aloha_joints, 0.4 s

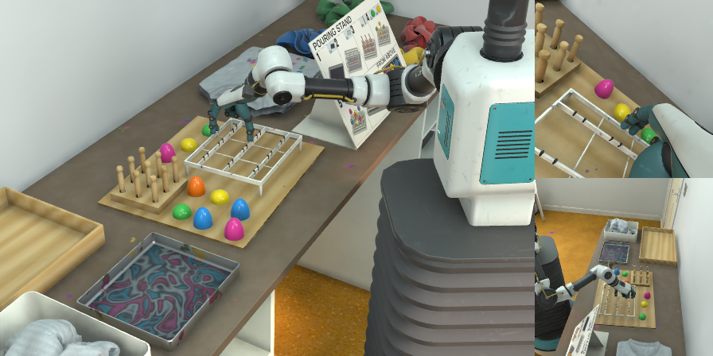R joints 2 51 108 28 -72 42, 460 -480 88, 1 1 -100, 89 -45 1, 82, tips 15 -2 124, 24 95 125, 6 95 125, -10 40 66, -21 39 60. Torso joints 340. Base. Camera 423 1125 1025, -3 -83 -56, -100 3 0
[0.037, 0.885, 1.880, 0.483, -1.257, 0.739, 0.86, 0.015, -0.002, 0.124, 0.024, 0.095, 0.125, 0.006, 0.095, 0.125, -0.010, 0.040, 0.066, -0.021, 0.039, 0.060, 0.340, 0.000, 0.000, 0.000]

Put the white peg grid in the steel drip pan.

[0.048, 0.858, 1.869, 0.457, -1.280, 0.728, 0.85, 0.015, -0.002, 0.124, 0.024, 0.095, 0.125, 0.006, 0.095, 0.125, -0.010, 0.040, 0.066, -0.021, 0.038, 0.060, 0.340, 0.000, 0.000, 0.000]
